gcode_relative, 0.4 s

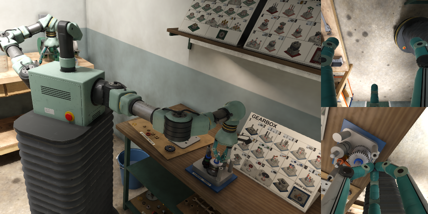R 103 -716 164, 0 1 -100, -87 49 1, 3, tips 0 -9 146, 9 5 146, -8 4 146. L 460 449 321, 0 0 -100, 0 -100 0, 142, tips 0 82 147, 71 -41 147, -71 -41 147. Base. Camera -868 -699 842, 86 25 -44, 32 -94 9

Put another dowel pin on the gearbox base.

T1 G91 G1 X-0.3 Y-1.4 Z-7.4 A0.0 B-0.1 C0.3 S0.0
T2 G91 G1 X0.0 Y-0.3 Z0.1
